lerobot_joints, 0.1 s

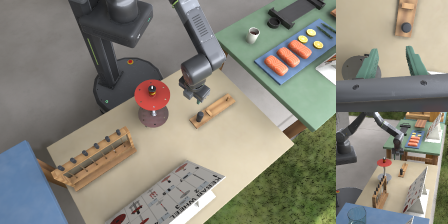R joints 33 54 67 12 62 72, 542 -337 221, 6 18 -98, 94 -35 -1, 46. Torso joints 527. Base. Camera 587 -812 1000, -13 43 -89, 93 36 3
{"j1.pos": 32.7, "j2.pos": 54.1, "j3.pos": 66.7, "j4.pos": 11.9, "j5.pos": 62.3, "j6.pos": 72.0, "grip.pos": 42, "t1.pos": 527.4, "forward.pos": 0.0, "left.pos": 0.0, "turn_left.pos": 0.0}

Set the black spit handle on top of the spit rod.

{"j1.pos": 30.1, "j2.pos": 57.3, "j3.pos": 65.5, "j4.pos": 7.9, "j5.pos": 60.1, "j6.pos": 67.8, "grip.pos": 42, "t1.pos": 527.4, "forward.pos": -0.1, "left.pos": -0.2, "turn_left.pos": 0.0}
